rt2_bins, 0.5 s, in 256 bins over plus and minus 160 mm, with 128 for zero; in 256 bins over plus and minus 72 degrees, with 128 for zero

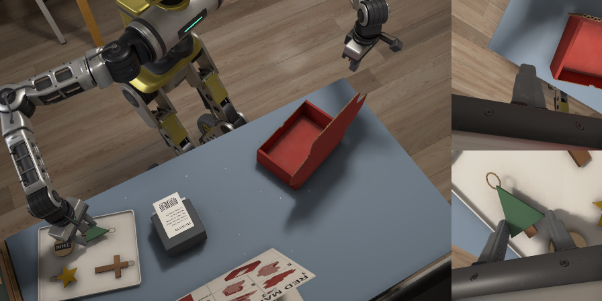R 213 -598 38, 20 9 -98, 39 -92 -1, 50. L 521 229 213, -1 0 -100, -2 -100 0, 0. Base. Camera 792 -608 1235, -33 34 -88, 76 65 -4

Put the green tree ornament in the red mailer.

0 156 195 168 128 128 124 162 128 128 128 128 128 128 255 128 128 128
